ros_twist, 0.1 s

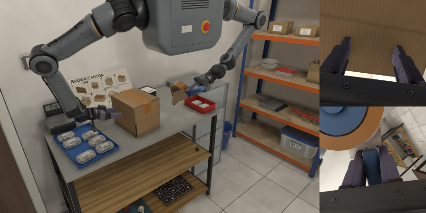R 96 -138 238, 14 88 -45, -43 -36 -83, 26. L 313 220 135, 13 -94 -31, 99 13 0, 70. Base. Camera -770 594 714, 76 -47 -44, -54 -84 -3

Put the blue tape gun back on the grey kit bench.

right_twist: {linear: {x: 0.215, y: -0.156, z: -0.036}, angular: {x: -0.27, y: -0.12, z: 0.17}}
right_gripper: {position: 0.000}
left_twist: {linear: {x: 0.001, y: 0.002, z: -0.007}, angular: {x: -0.06, y: -0.02, z: 0.00}}
left_gripper: {position: 0.070}
cmd_vel: {linear: {x: 0.000, y: 0.000}, angular: {z: 0.00}}
